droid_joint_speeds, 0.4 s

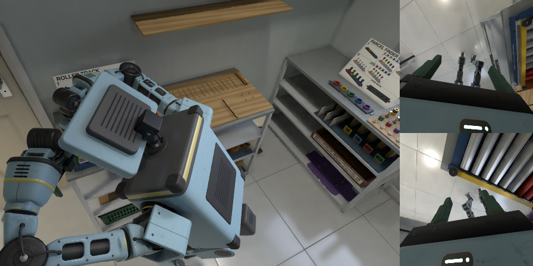R joints 138 28 -84 97 -75 102 88, 498 -106 999, 0 0 -100, -29 -96 0, 70. L joints 153 35 -86 109 -59 101 -101, 413 129 1066, 0 0 -100, 0 -100 0, 110. Torso joints 319. Base. Camera -65 527 1880, 7 -66 -75, -98 -18 7

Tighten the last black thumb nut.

done
